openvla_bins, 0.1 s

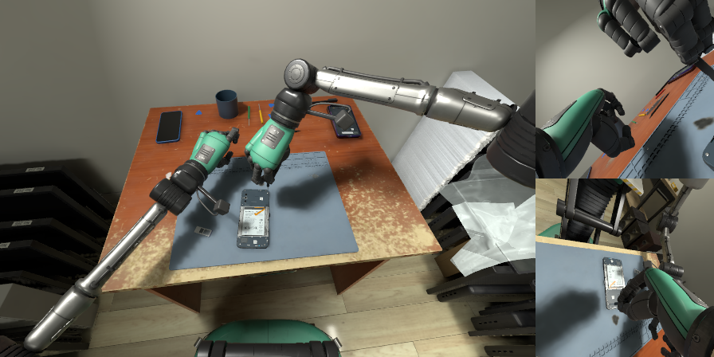R 6 -3 518, -4 51 86, -60 68 -43, 0, tips 13 38 125, 21 48 122, 4 54 123, -9 33 67, -19 34 62. L -93 -86 607, 26 -20 94, -38 88 29, 10, tips 17 -29 107, 18 -65 108, 6 -43 74, -10 -40 66, -21 -40 60. Base. Head 0 44. Camera 1257, 0 -60 -80

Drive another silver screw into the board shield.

128 128 128 128 128 128 1 128 128 128 128 128 128 128 128 128 128 128 128 128 128 128 128 128 128 128 128 128 27 128 128 128 128 128 128 128 128 128 128 128 128 128 128 128 128 128 128 128 128
